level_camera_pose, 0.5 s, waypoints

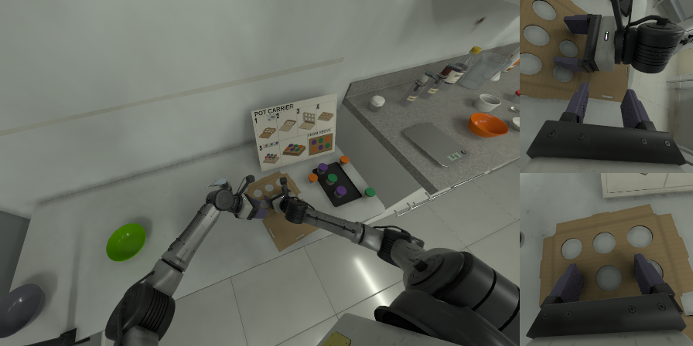R 73 766 358, -36 64 68, 88 0 47, 81. L 0 671 257, 77 64 7, 43 -44 -79, 52. Base. Camera 788, 0 85 53, 100 0 0
R518691340464564568588500547081 L500668314577564507543456421052 B500500500

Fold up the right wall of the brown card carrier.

R519690337458564564583500555070
